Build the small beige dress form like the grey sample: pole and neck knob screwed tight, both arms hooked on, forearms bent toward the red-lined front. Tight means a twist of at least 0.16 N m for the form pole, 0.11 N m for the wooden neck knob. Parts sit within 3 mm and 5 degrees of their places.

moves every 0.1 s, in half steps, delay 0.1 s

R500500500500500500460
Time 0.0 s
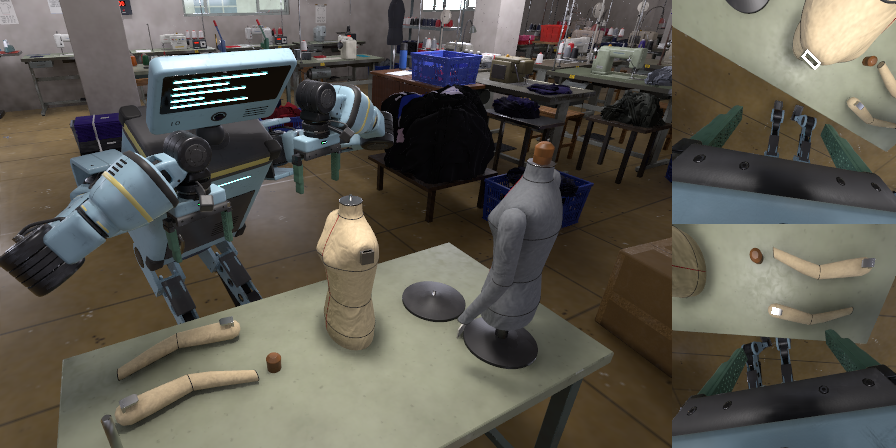C529 R431624444500600500430500428110e375603403 L490609498500600500430500428110e530589553

R498502492500502500460e487496498
R495504480500504500460e471484498
R489508456500508500460e448480497
R483512429500512500470e425474497
R476518405500516500500e411470505
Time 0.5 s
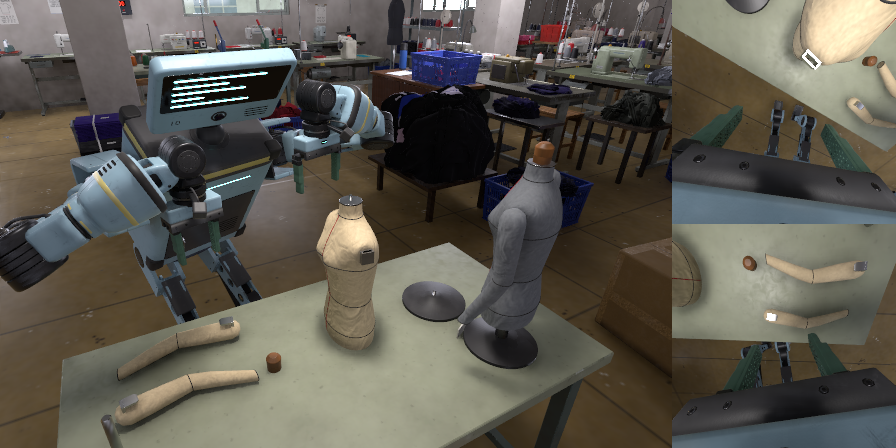C529 R429625437500600500427500432058e369601403 L490608498500600500430500428110e530589553

R472520390500520500500e413478508
R472520382501522497500e427494509
R471522381499522498500e448512506
R470522379500520500500e459518505
R470524379500520500500
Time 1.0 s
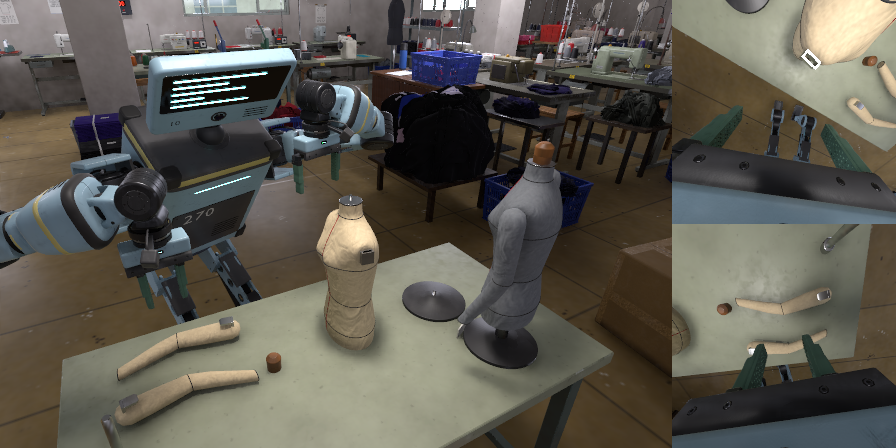C529 R421631406500600501415501447050e348598404 L490608498500600500430500428110e530589553

R471524381498522501500
R471522381497522499500
R474528386497520499500
R477534394498518501500
R481538414498514501500
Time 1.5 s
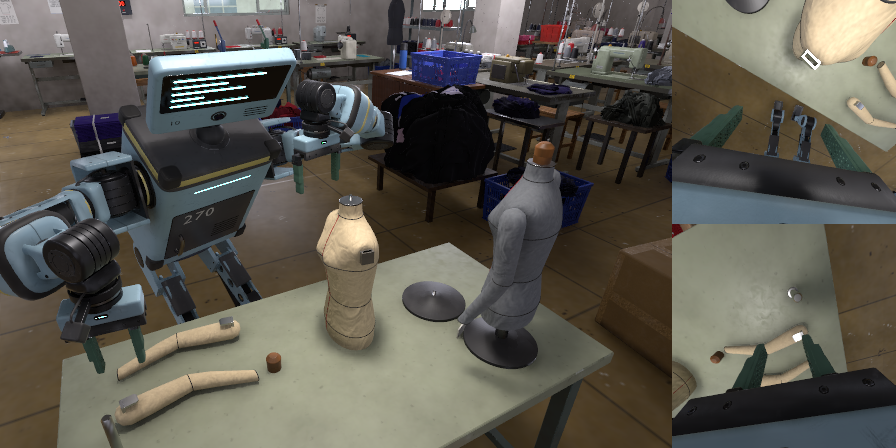C529 R413638373500600501406501465050e344602405 L490608498500600500430500428110e530589553

R488540442497510499500
R496534468497506499500
R499522487
R502512499500500500500
hold
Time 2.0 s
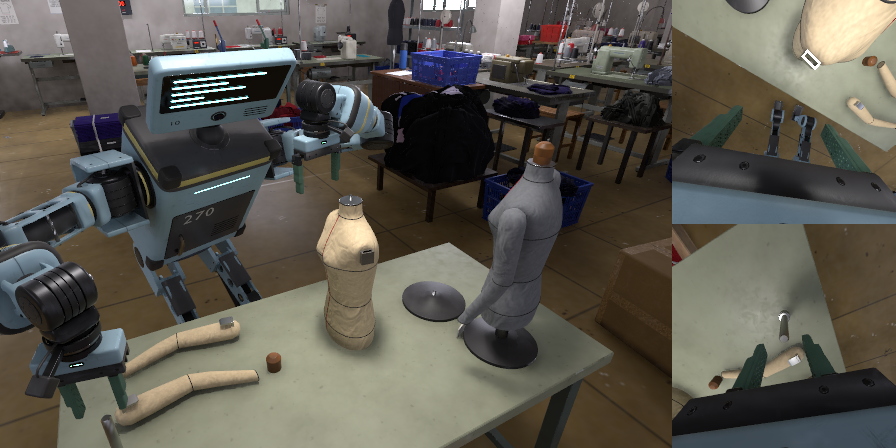C529 R411647362500600500404500471050e347605404 L490608498500600500430500428110e530589553

hold
hold
R500508500
R501520497e500500500
R501538497e496504500
R500552500
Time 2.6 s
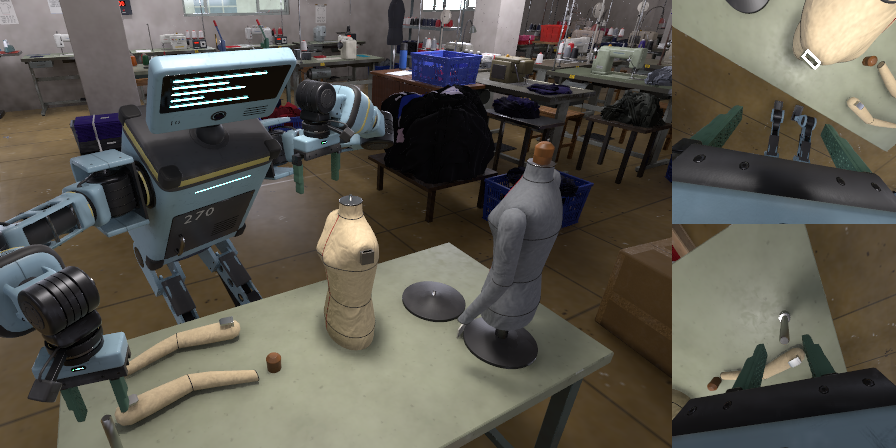C529 R411649362500600500404500471050e346605404 L490608498500600500430500428110e530589553

R499560498
R502558499
R500550500
R500534500
R500516500
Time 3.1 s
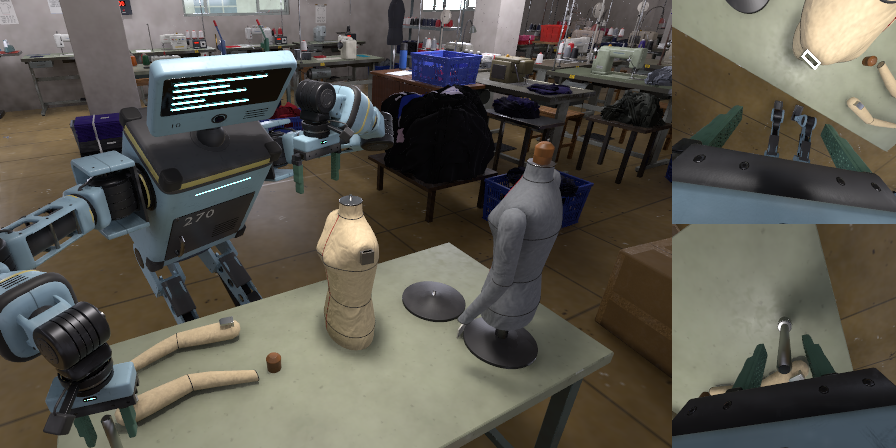C529 R411664362500600500404500471050e346610404 L490608498500600500430500428110e530590552

hold
hold
R500500500500500500474
hold
hold
hold
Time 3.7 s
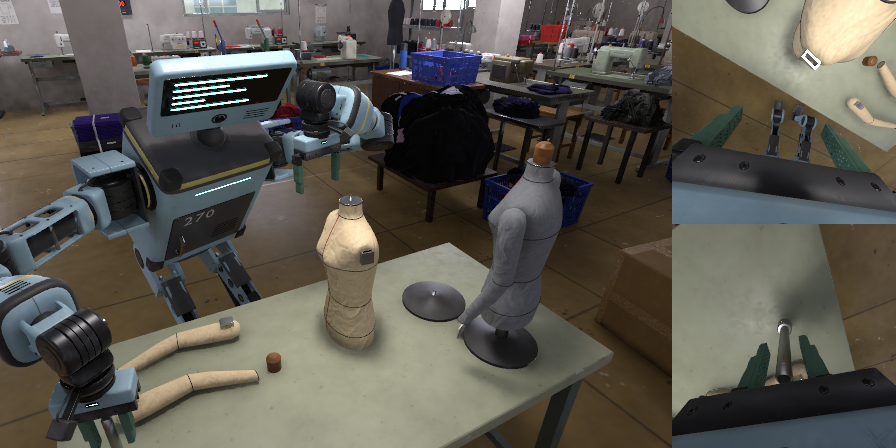C529 R411666361501600500404500471034e345611404 L490609498500600500430500428110e530590552

hold
hold
R500502500500500500476
hold
hold
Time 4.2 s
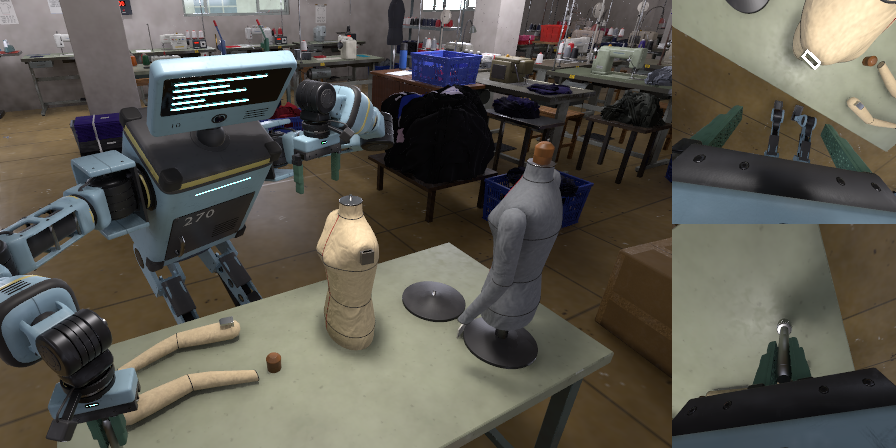C529 R411666361500600500404500471015e345611404 L490608498500600500430500428110e530590552

hold
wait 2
R500498500 L500498500
R500490500e501498502 L500490500e498486504
R500476500e501494502 L498478501e497472506
R502464499e502482503 L498468501e495466507
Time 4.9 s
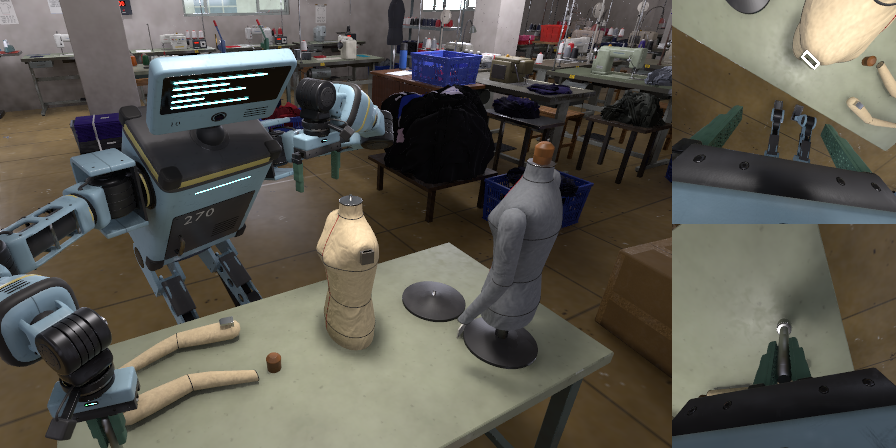C529 R411664361500600500404500471015e345611404 L490607498500600500430500428110e529588553

R500456500e502478503 L501462502e495464503
R500446500e502470503 L500452500499500498500e494456501
R500448500e502466503 L498450501e493454504
R500458500e502470503 L498458501e495460503
R500458500e502468503 L500460500e495462503
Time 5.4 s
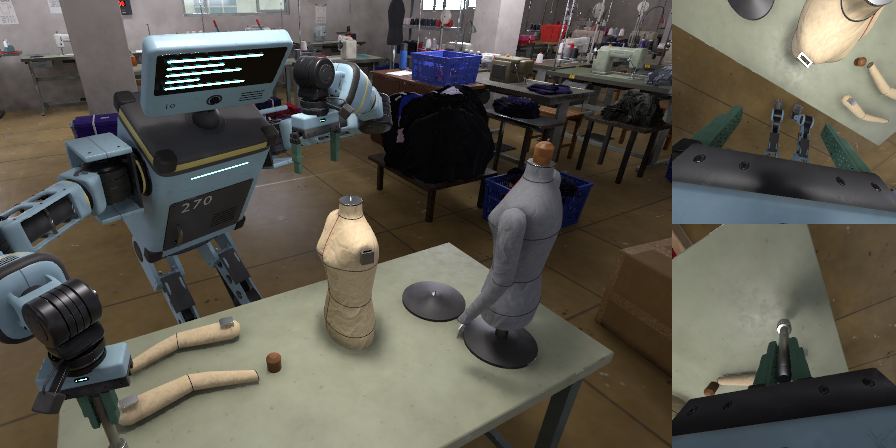C529 R411652361501600500404501471015e346604405 L489594498501600499431500428110e528577554

R502460499499500498500e502468503 L502466499e496464505
R500458500e502466503 L501460502e496460505
R500454500e502460503 L500454500e494456506
R500456500e504462502 L498458501e495460503
R500460500e502464503 L498464501e496462505
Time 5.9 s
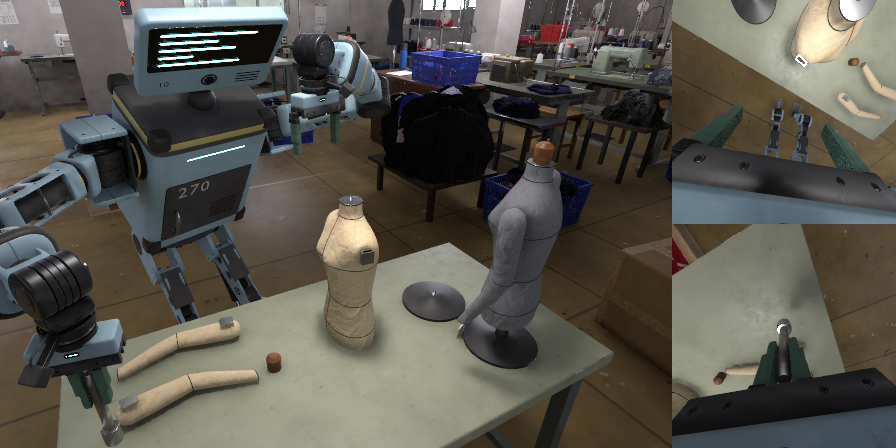C529 R411640361501600500404501471015e347594406 L490583498501600499431500428110e526566555

R502460499e502464503 L500464500e496462505
R500462500e502466503 L500464500e495464503
R500464500e502468503 L500466500e495466503
R500466500e503470505 L500468500499500498500e496470505
R501462502498500501500e503466505 L499464503e494466506
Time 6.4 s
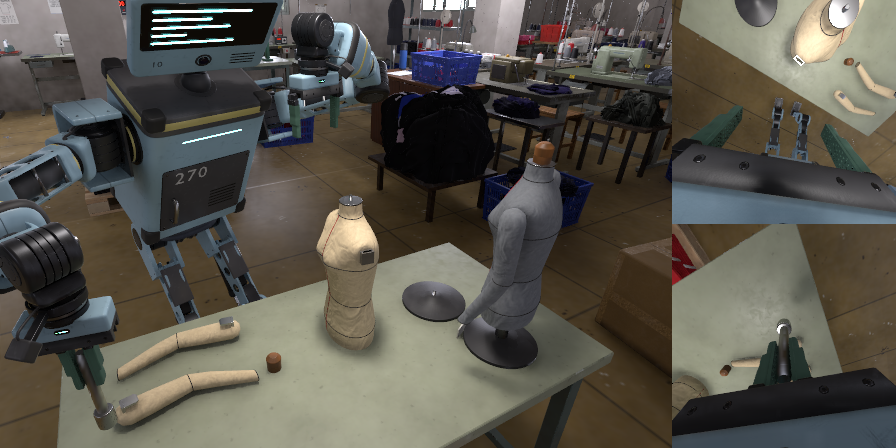C529 R411630361501600500404501471015e348585406 L489573498501600499431500428110e525555556

R500460500e501462506 L499464503e494464506
R498462501e504464507 L500464500e493464504
R500458500e505458509 L500460500e491460505
R500460500e505456509 L498460501e491460508
R500464500e505460509 L500466500e491464508
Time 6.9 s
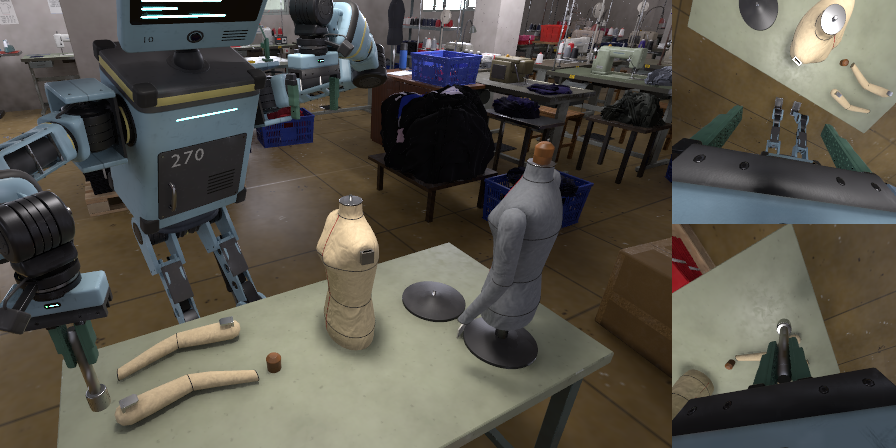C529 R411619361501600499404501471015e349574408 L489562498502600499431500428110e523545557

R501468502e506464510 L500470500e491470508
R501470502e507462512 L500470500e489468509
R500476500e511464515 L502476499e485468511
R498488501e513472515 L503488498501500502500e488476511
R498500501503502501500 L502498496
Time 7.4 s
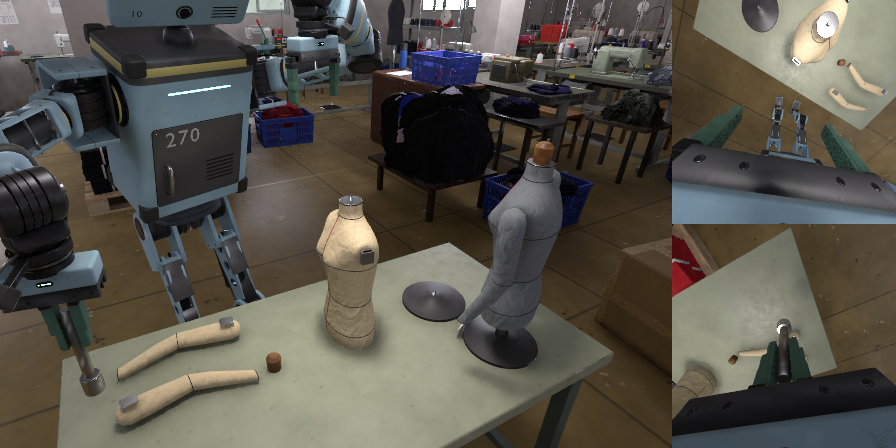C529 R411612361501600499404501471015e351564411 L489554498501600499431500428110e519536559

R498508501 L502506499501500502500
L502504499
hold
hold
L499498503
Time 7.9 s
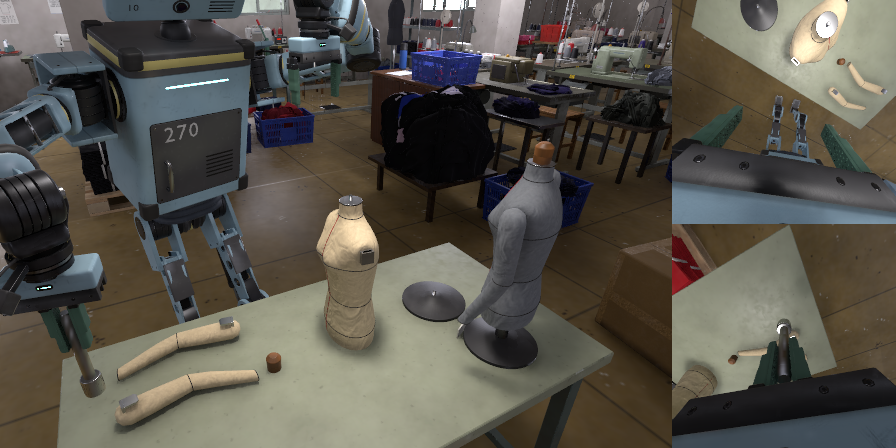C529 R411613361501600500404501472015e352563412 L490555498500600500430500428110e519535560

B501501500
B503505501
B505509503
B508513504
B511517505
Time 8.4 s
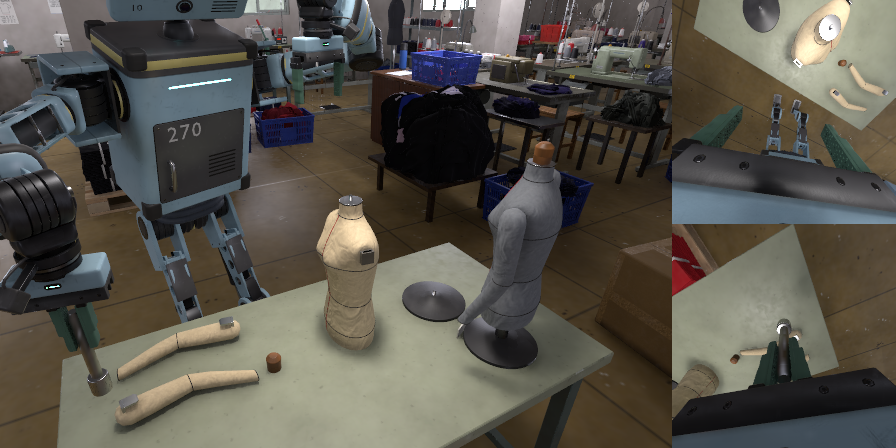C529 R414613362501600500404501471015e355563413 L493555499500600500431500428110e521535561

B513521505
B515524506
B517527507
B518530508
B519532509
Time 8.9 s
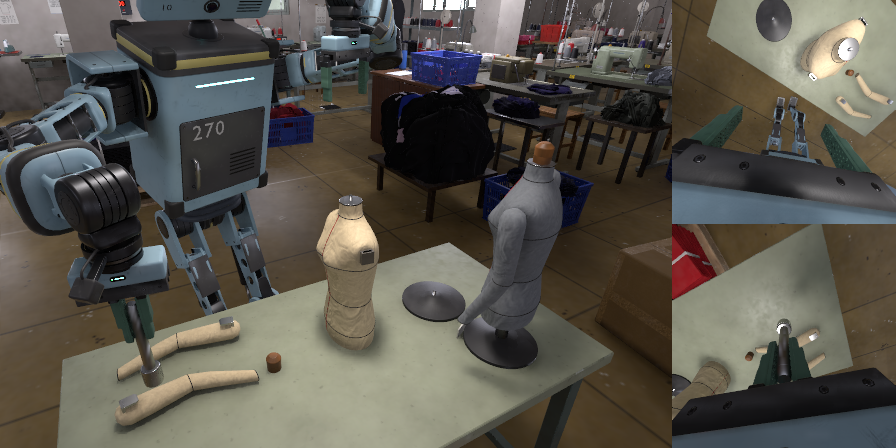C529 R434613367501600500405501469015e372563415 L509555505500600500433500426110e534535567

B521534510
B522535510
B522536510
B523537510
B523538510
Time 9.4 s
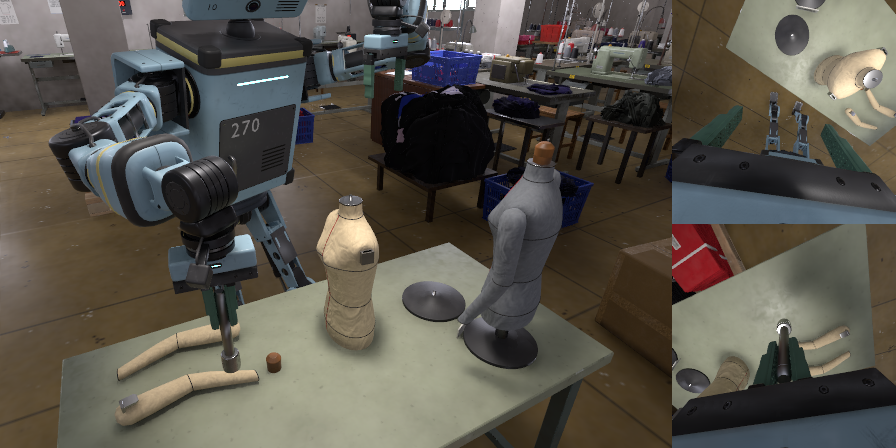C529 R463613374501600500406501465015e398563420 L533555515500600500435500424110e555535578

B523538510
B522537510
B521535510
B520533509
B519531509
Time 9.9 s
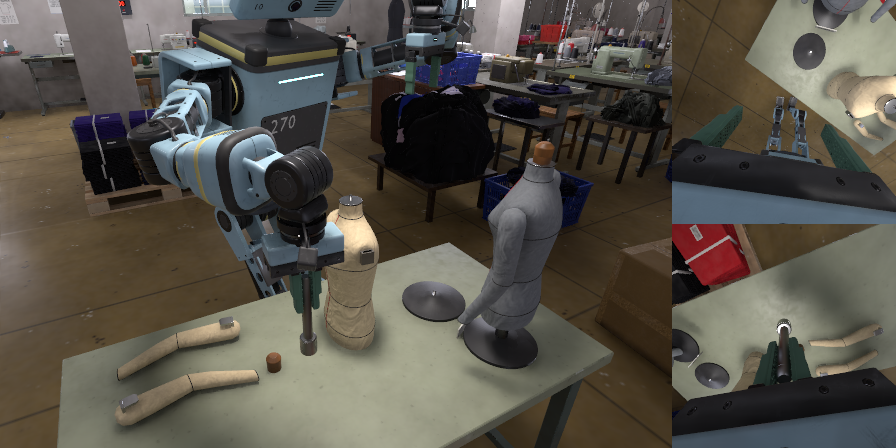C529 R493613383500600500408501462015e427563427 L557555527500600500438500421110e577535591

B518529508
B516526507
B514522506
B512519505
B510515504
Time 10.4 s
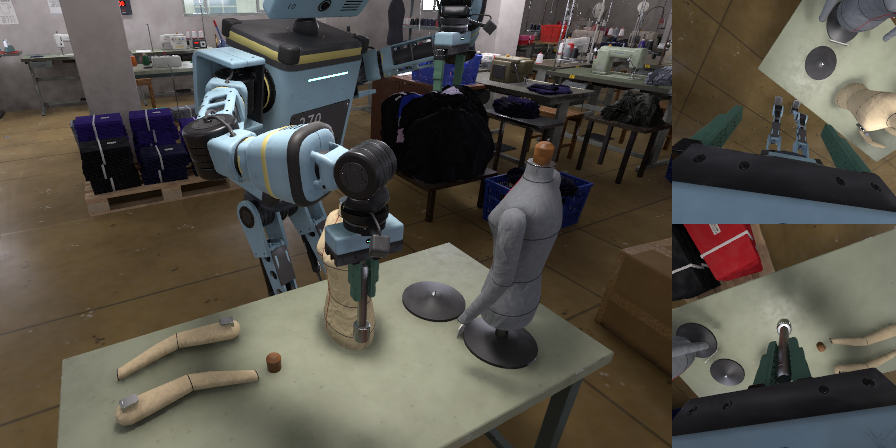C529 R514613390500600500409500459015e447563432 L574555536500600500441500420110e593535600

B507511503
B504508502
hold
hold
hold
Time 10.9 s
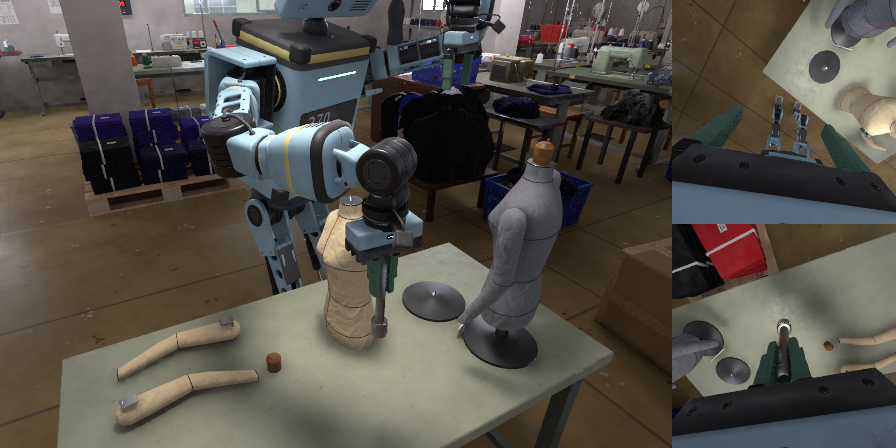C529 R520613393500600500409501458015e455563435 L579555539500600500441500419110e599535604

hold
hold
hold
hold
hold
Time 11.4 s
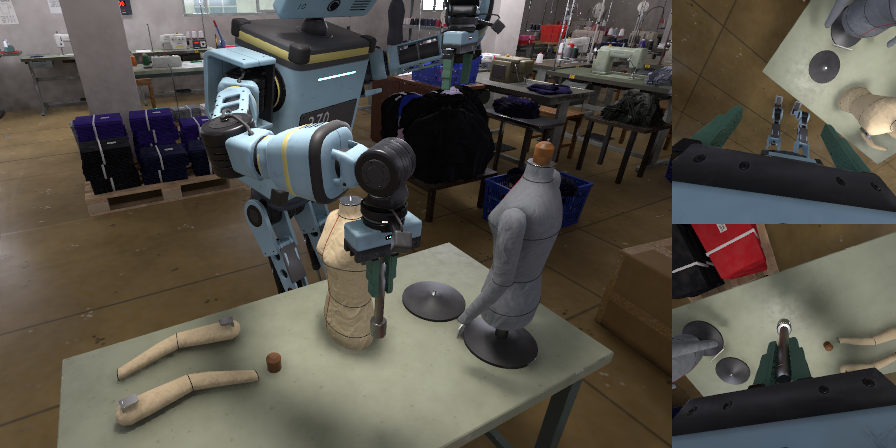C529 R520613392501600500409501458015e455563434 L579555539500600500441500419110e598535604

R506502510500496500500
R513508527500492500500
R527516551500484500500
R539524572500476500500
R547532591500470500500
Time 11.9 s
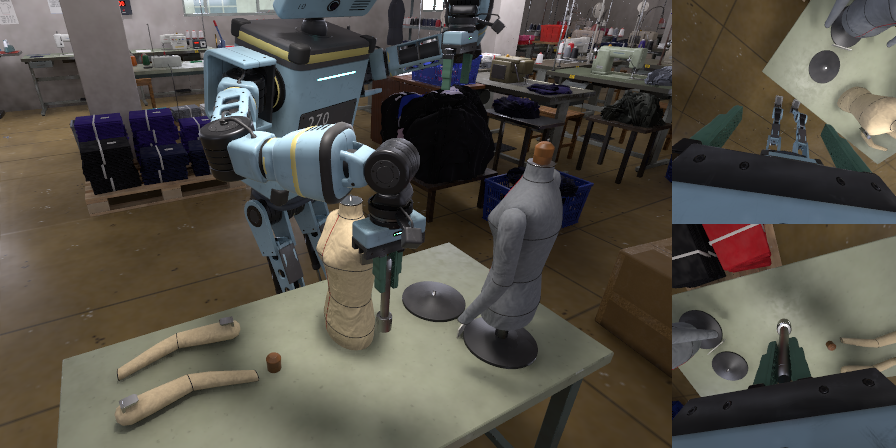C529 R524616400501600500413501450015e454564435 L579555539500600500441500419110e599535604

R553534601500466500500
R555536605501464502500
R556536606500466500500
R556538606500466500500
R556536606500464500500
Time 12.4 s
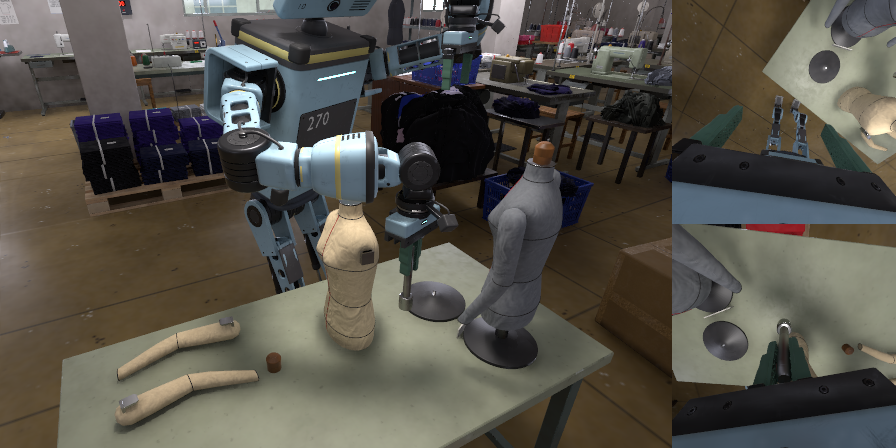C529 R539626429501600500434500425015e460570436 L579555539500600500441500419110e599535604

R556536606500464500500
R557536605500466500500
R556536604500466500500
R555536605501464502500
R554538603500466500500
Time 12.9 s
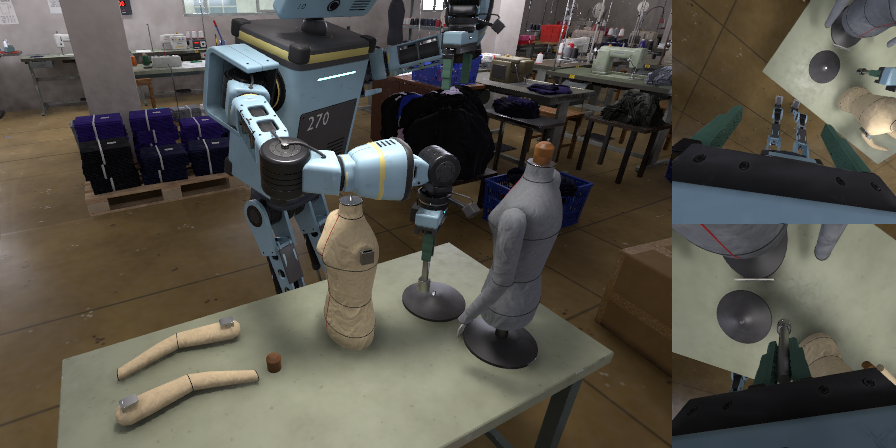C529 R555637458500600500463500407015e476577443 L579555539500600500441500419110e598535604

R554540600500468500500
R544544585500472500500
R535548565500478500500
R520544539500486500500
R511534519
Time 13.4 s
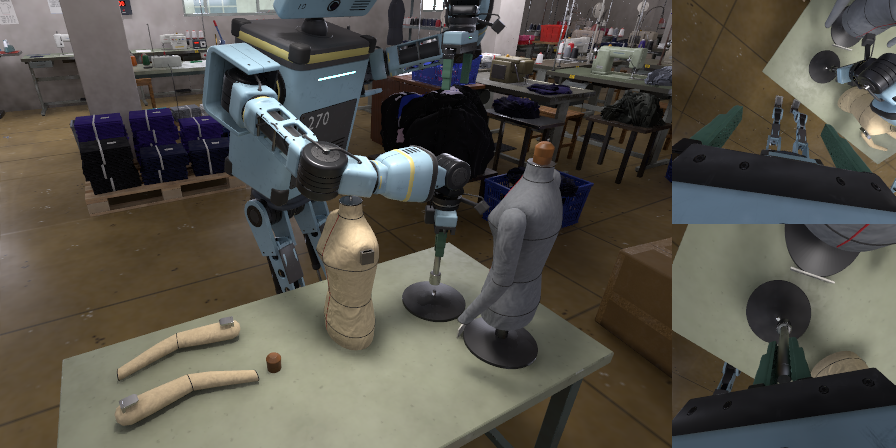C529 R567649481499600500488500401015e493583456 L579555539500600500441500419110e598535604

R500522509502498499500
hold
R502500496500500500500
R501500497
hold
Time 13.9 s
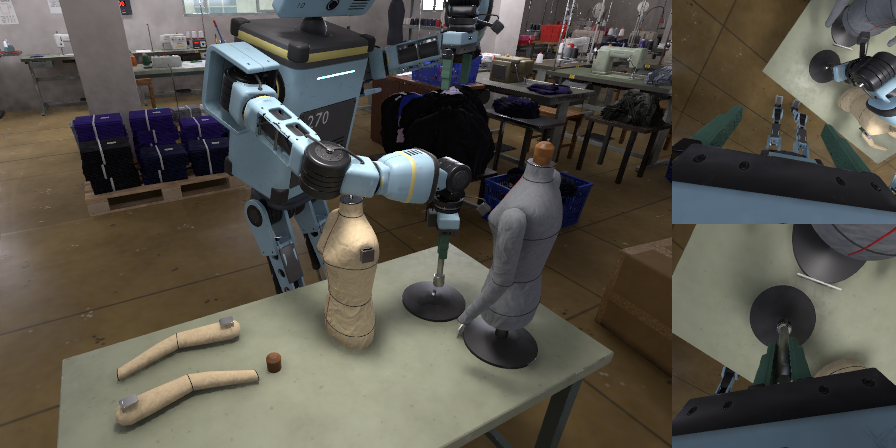C529 R569651482502600499490499401015e495584458 L579555539500600500441500419110e598535604

R498498501501500502500
hold
R501500497500500500500
Re502492499
hold
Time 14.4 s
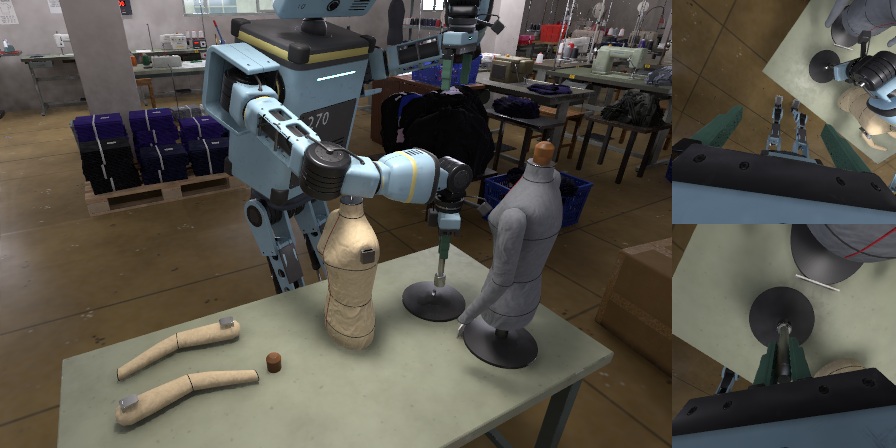C529 R569650481502600499489499401015e495584458 L579555539500600500441500419110e599535604

Re503482498
hold
hold
hold
hold
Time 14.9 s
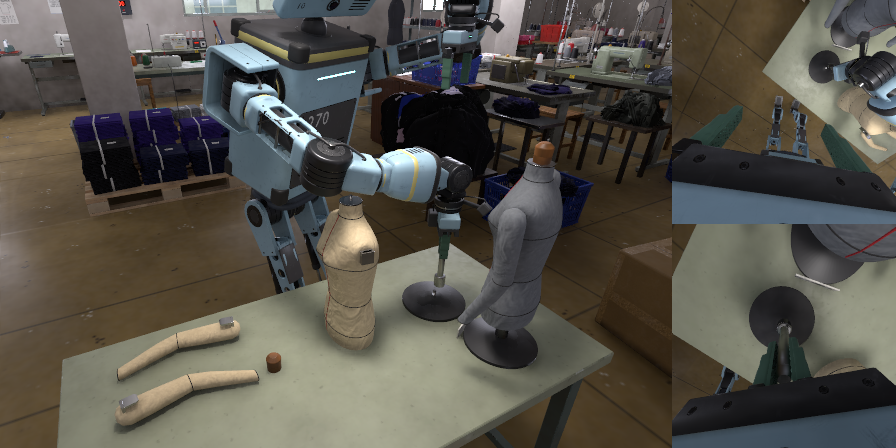C529 R569650481502600499489499401015e496581457 L579555539501600500441500419110e598534604

R500498500
Re503488498
Re509470495
Re513458495
Re514456497
Re513458499
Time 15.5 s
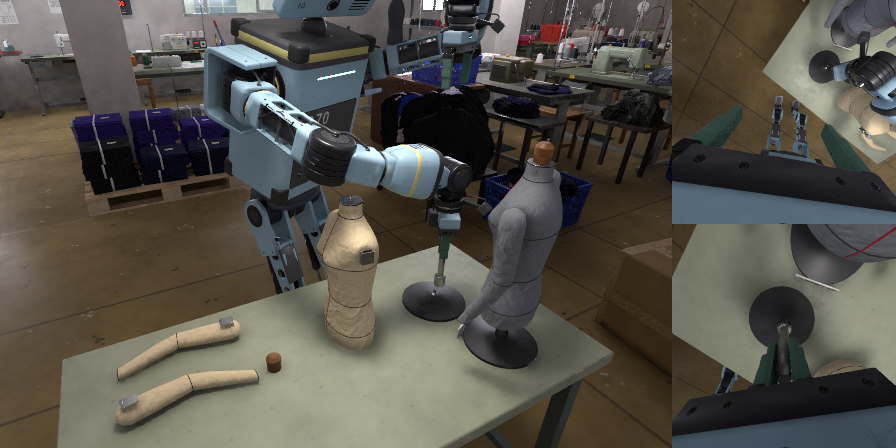C529 R569650481502600499489499401015e497576456 L579555539501600500441500419110e598534604

Re515458503
Re516456505
Re516458507
Re513468506
hold
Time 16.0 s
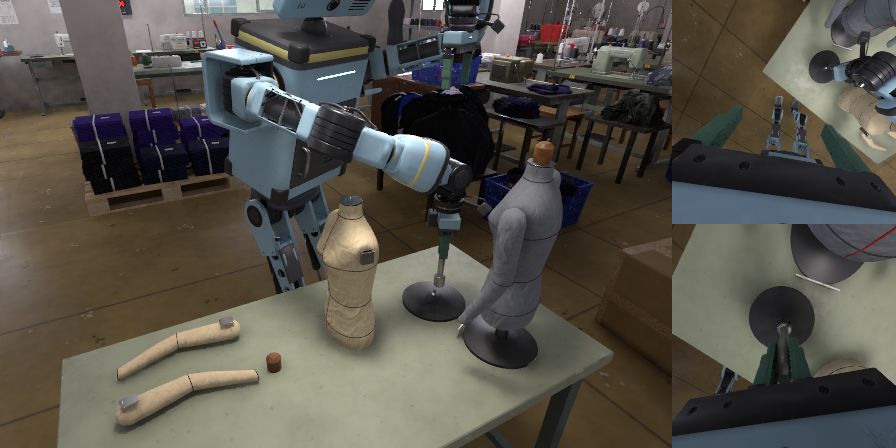C529 R569650481502600499489499401015e501564457 L579555539501600500441500419110e598535604

hold
hold
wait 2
R498504504500498500500
R497506506501496502500
R495508507501494502500
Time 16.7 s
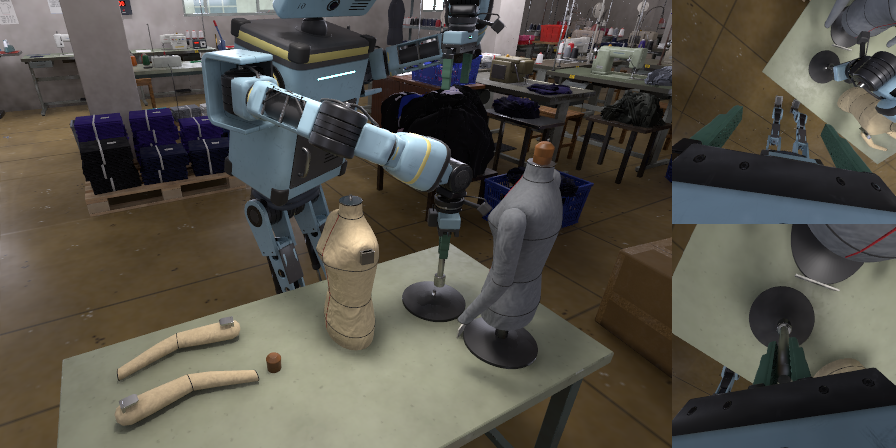C529 R569650481502600499490499401015e502562458 L579555539500600500441500419110e598535604

R493508508501492502500
R494508506501494502500
R498504504501496502500
R498502501500498500500
hold
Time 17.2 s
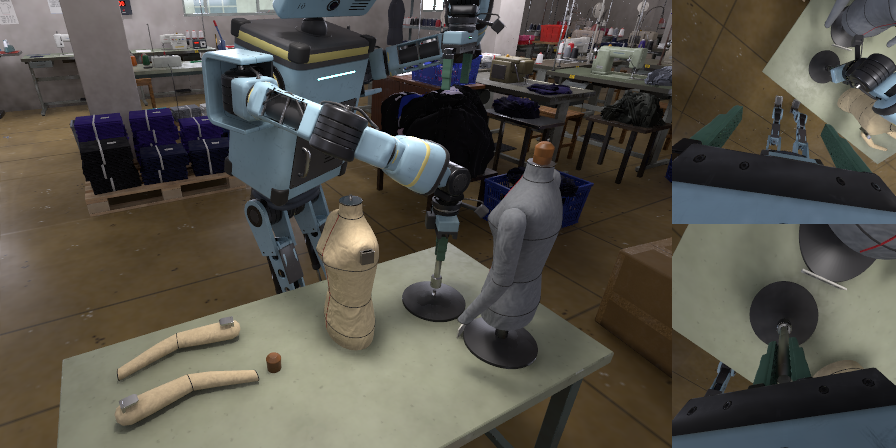C529 R568653483500600500496500400015e502564458 L579555539500600500441500419110e598535604

hold
R500498500
hold
R500500500
R500504500
R500508500
R500510500
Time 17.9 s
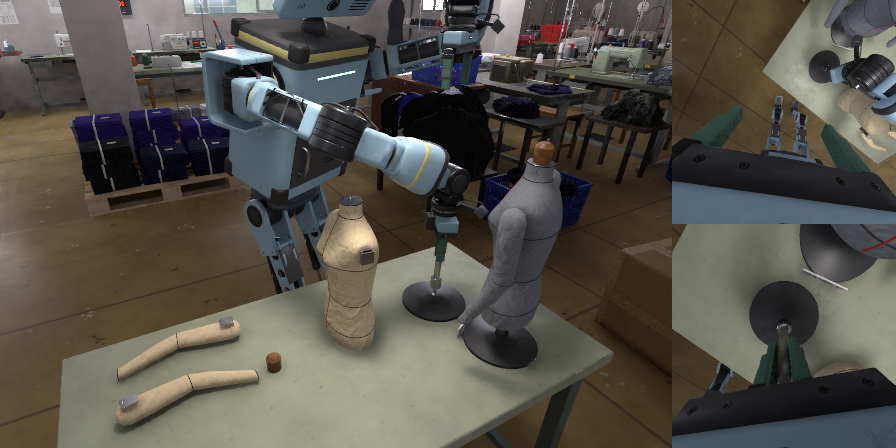C529 R567654483500600500496500400015e502564458 L579555539500600500441500419110e598535604

R500510500
R498510501
R498510501
R500510500
R500510500
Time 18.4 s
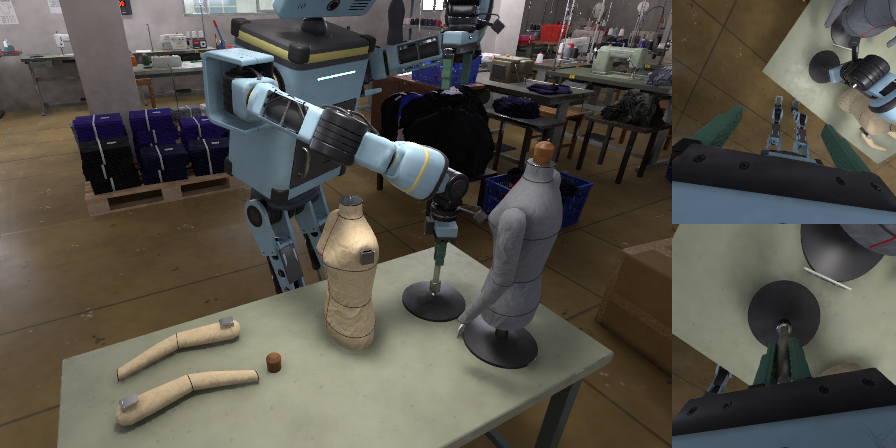C529 R567657483500600500496500400015e502566459 L579555539500600500441500419110e598535604

R500508500
R501508502
R501508502
R500506500
R500498500
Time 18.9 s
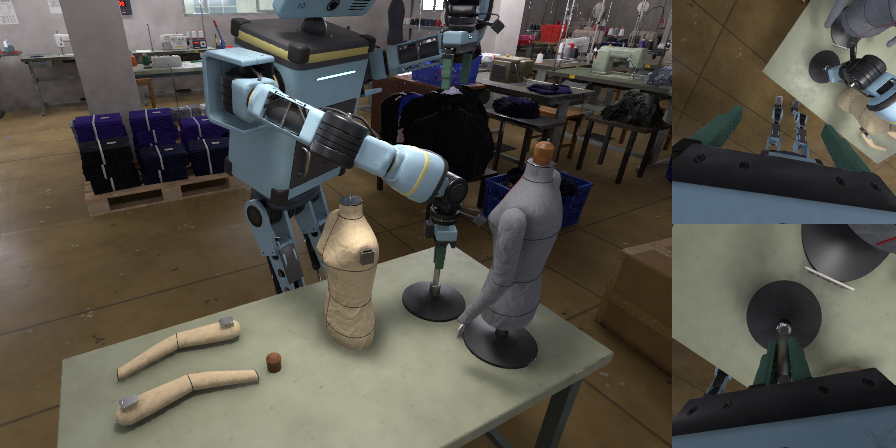C529 R567659483500600500496500400015e503568459 L579555539501600500441500419110e598535604

hold
hold
hold
hold
hold
R500498500500548500500
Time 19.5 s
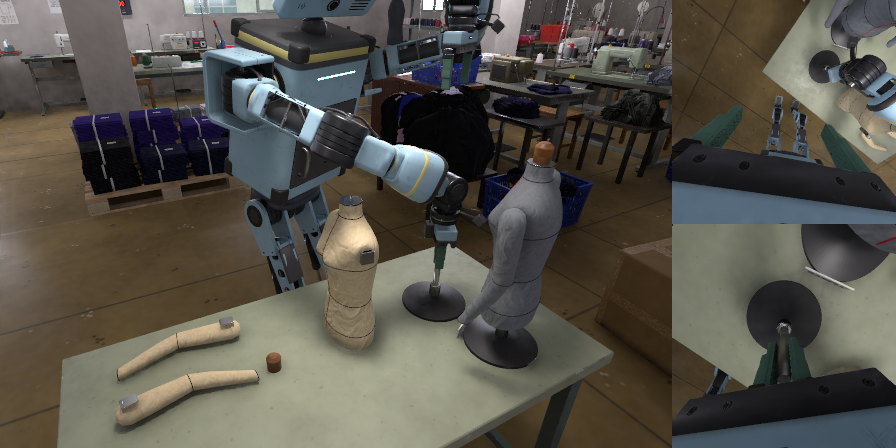C529 R567659483500600500496500400015e503568459 L579555539500600500441500419110e598535604

R500498500500594500500
R500498500500610500500
R501498502500612500500
R501498502500612500500
R501498502500610500500e503496501
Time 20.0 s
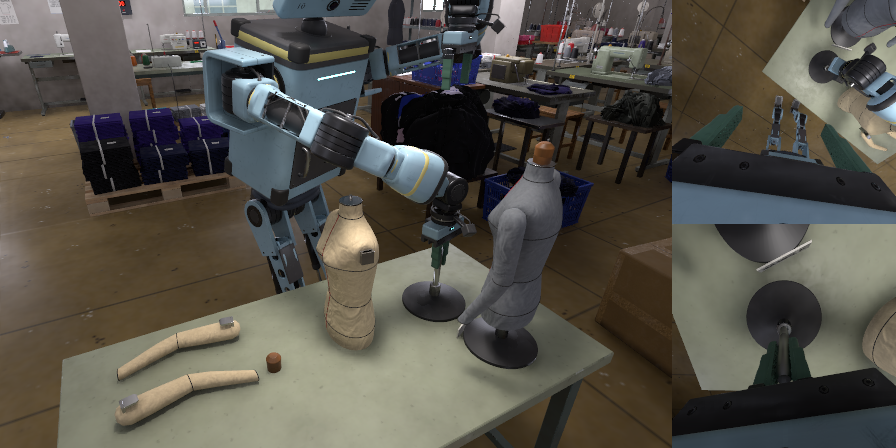C529 R567659483500600500420500440015e503568459 L579555539500600500441500419110e598535604

R501498502500610500500
R501498502500612500500
R501498502500612500500
R501498502502612499500e504494502
R503498501502610499500
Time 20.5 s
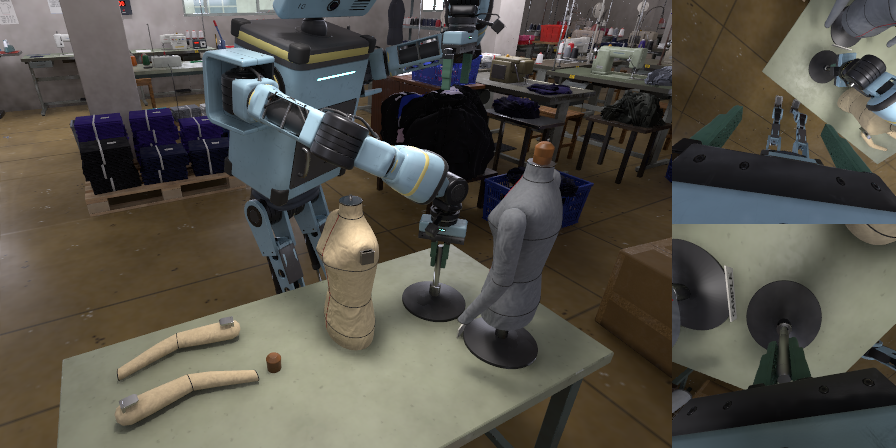C529 R567659483500600500409500541015e503568459 L579555538500600500441500419110e598535604

R503498501500610500500
R503498501500612500500
R503498501500614500500
R503498501500612500500
R503498501499610498500
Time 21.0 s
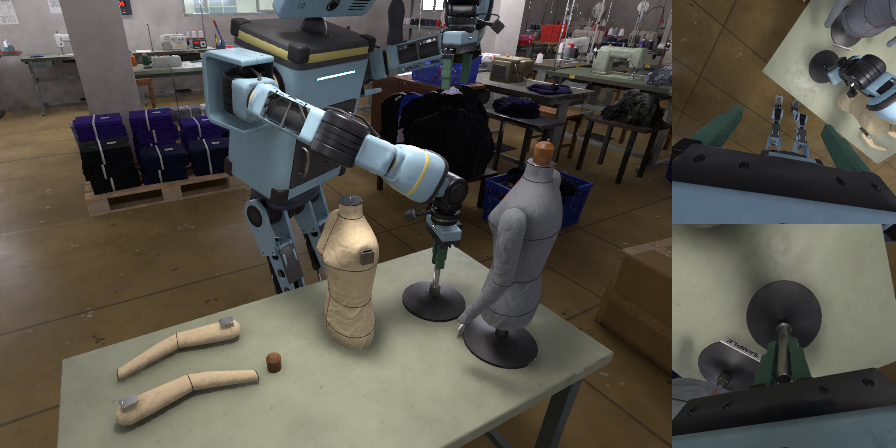C529 R567659483500600500493500600015e503567460 L579555539500600500441500419110e598535604

R503498501499610498500
R503498501500612500500e504494502
R503498501500612500500
R503498501499612498500
R502498499500612500500
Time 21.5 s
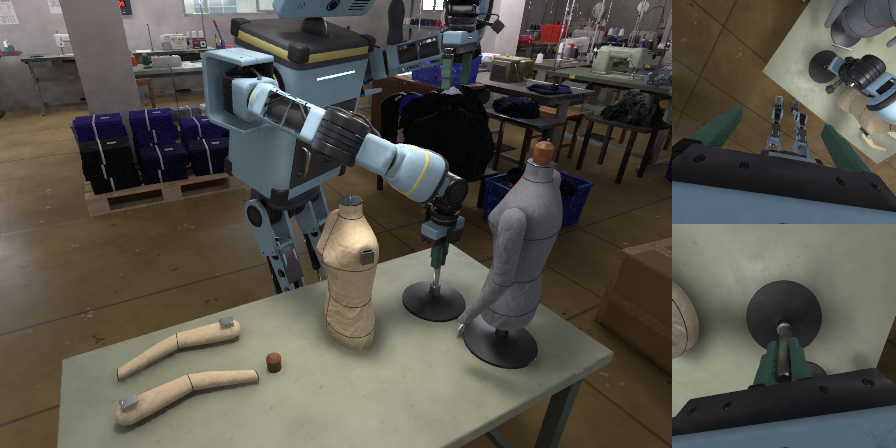C529 R567659483500600500584500555015e503567460 L579555539500600500441500419110e598535604

R502498499500612500500
R502498499500610500500
R502498499500612500500e504492502
R502500499500608500514
R502500499500574500511
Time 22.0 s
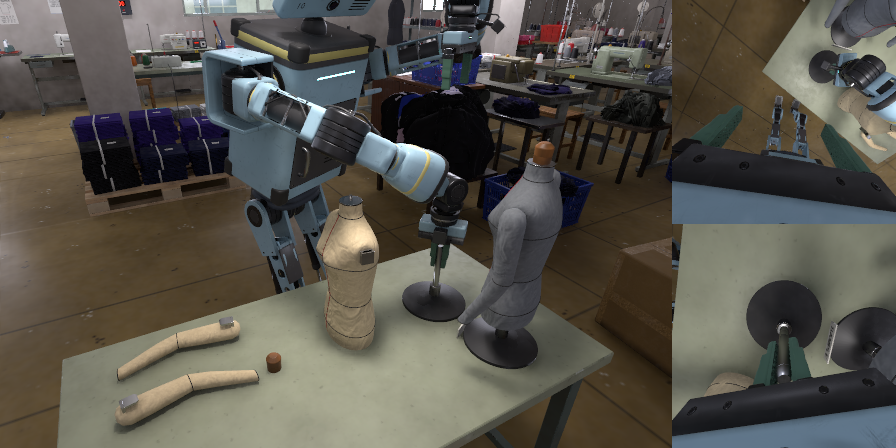C529 R567659483500600500589500454015e504566460 L579555539500600500441500419110e598535604

hold
R500500500500504500500
R498500501500498500500
R498500501500462500500
R499500498500416500500
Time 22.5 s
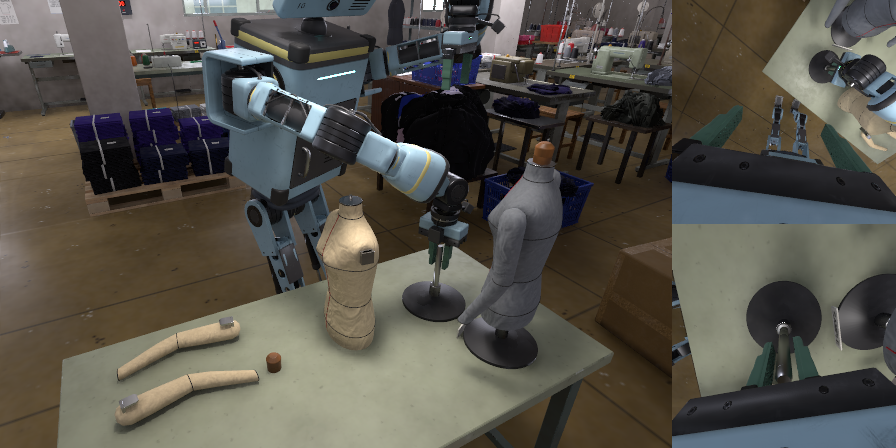C529 R567659483500600500583500444026e504566460 L579555539500600500441500419110e598535604

R499500498500394500500
R500500500500390500500
R500500500500388500500
R500500500499390498500e503496501
R500500500499388498500
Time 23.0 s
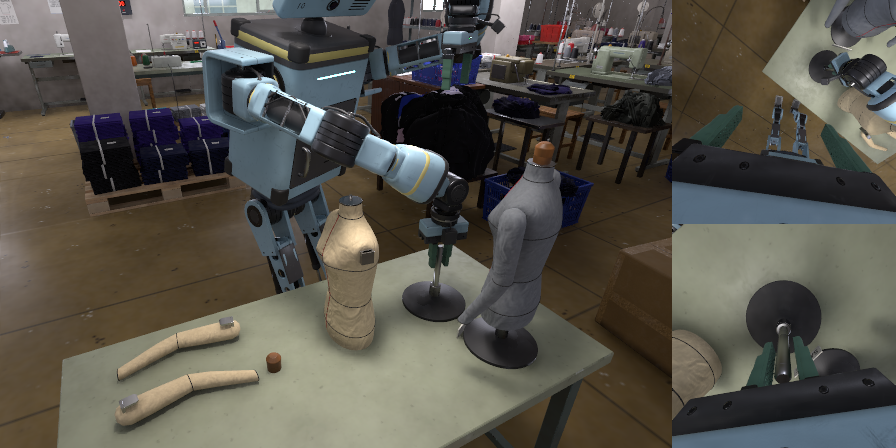C529 R567659483500600500594500534026e503567460 L579555539500600500441500419110e598535604

R500500500498388501500
R500500500500390500500
R500500500500388500500
R499500498500388500500
R500500500500390500500
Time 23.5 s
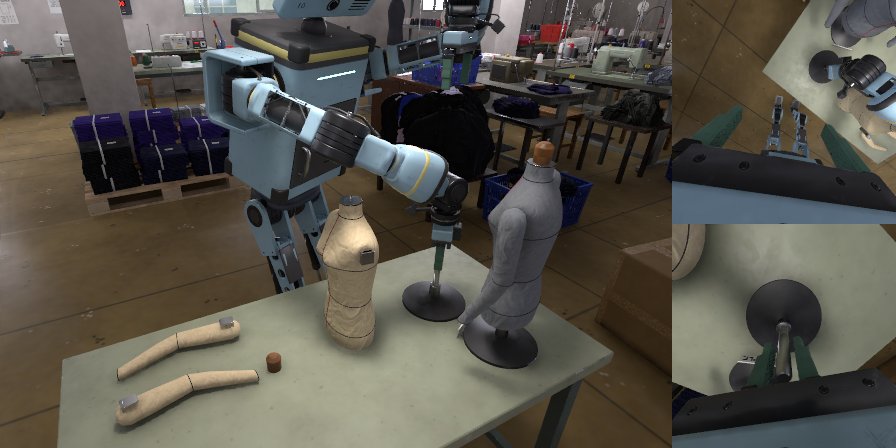C529 R567659483500600500515500599026e503567460 L579555539500600500441500419110e598535604

R500500500500390500500
R501500502500390500500e503496501
R500500500500388500500
R500500500500388500500
R500500500500388500500
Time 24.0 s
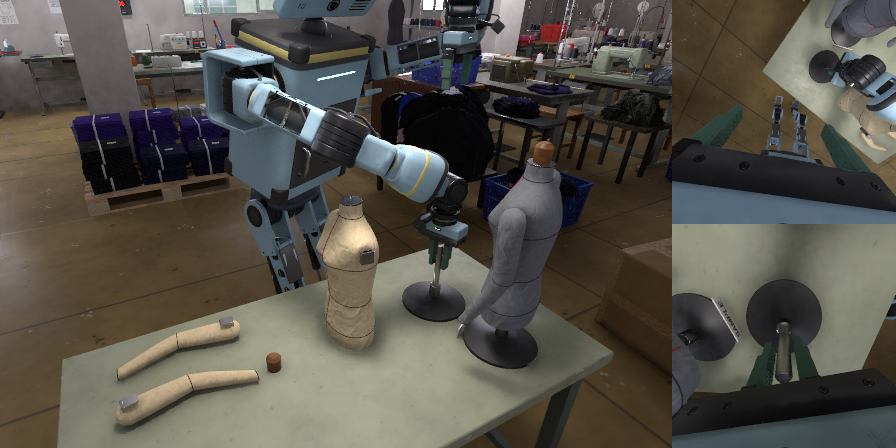C529 R567659483500600500421500561026e503567460 L579555539500600500441500419110e598535604

R500500500500390500500
R500500500500390500500
R500500500500388500500
R500500500500388500500e501496502
R500500500500390500500
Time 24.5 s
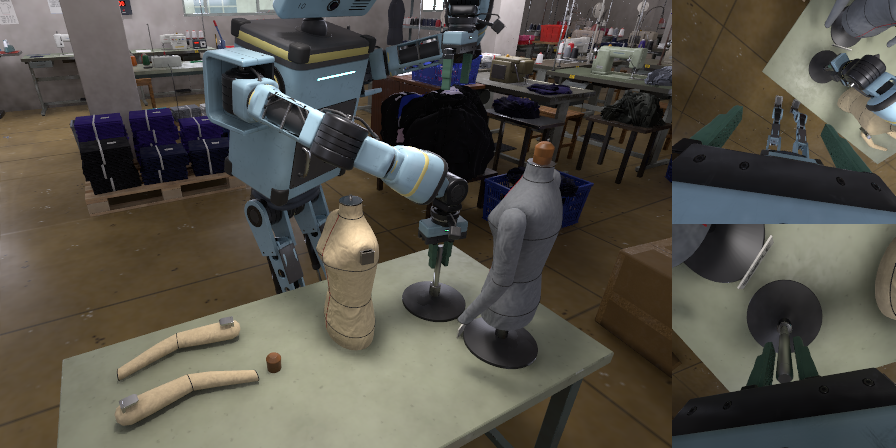C529 R567659483500600500408500460026e503568459 L579555539500600500441500419110e598535604

R502498499500390500500
R500502500500390500500
R500500500500390500474
R500500500500418500500
R500500500500464500500
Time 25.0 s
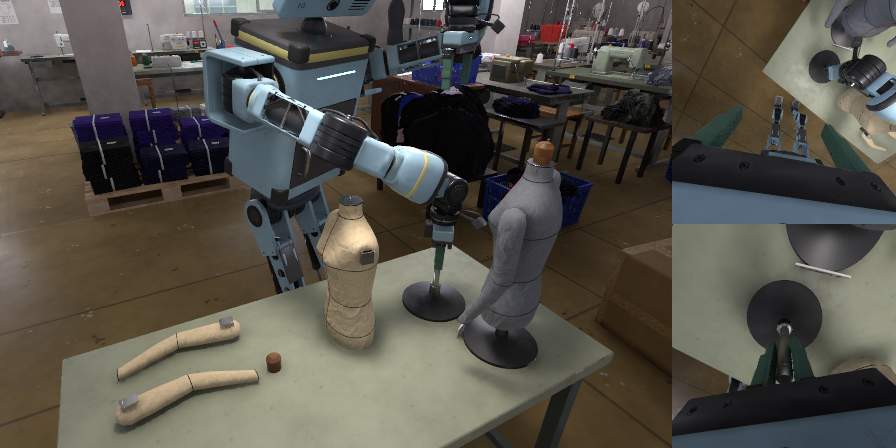C529 R567659483500600500487500401015e502568459 L579555539500600500441500419110e598535604

hold
hold
R500500500500500500500
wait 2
R500500500500550500500
R500500500500598500500e504494502
R500500500500614500500
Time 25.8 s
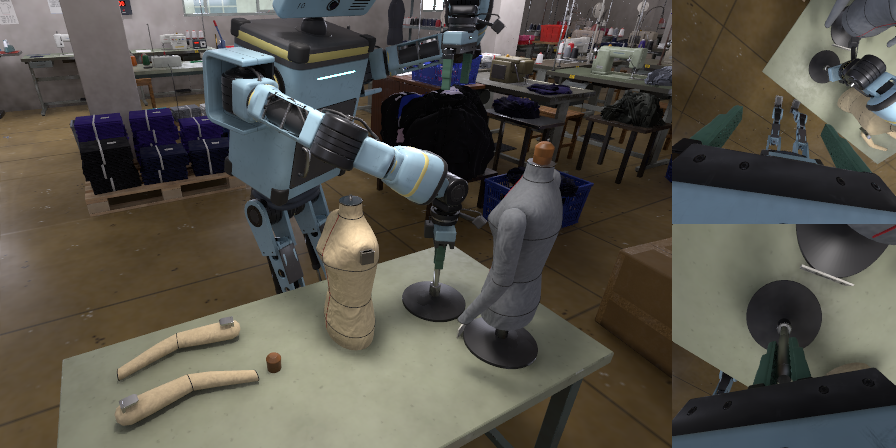C529 R567659483500600500480500402015e502569459 L579555539500600500441500419110e598535604

R501500502500614500500
R501500502500616500500
R501500502500616500500
R501500502500616500500
R501500502500616500500e503494501
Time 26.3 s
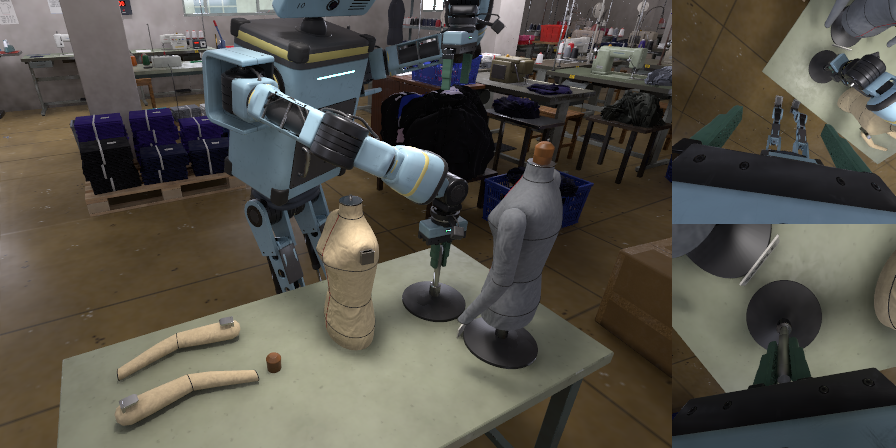C529 R567659483500600500404500474015e503568460 L579555538500600500441500419110e598535604

R501500502500616500500
R501500502500616500500
R503500501500616500500
R503500501500616500500
R503500501500616500500
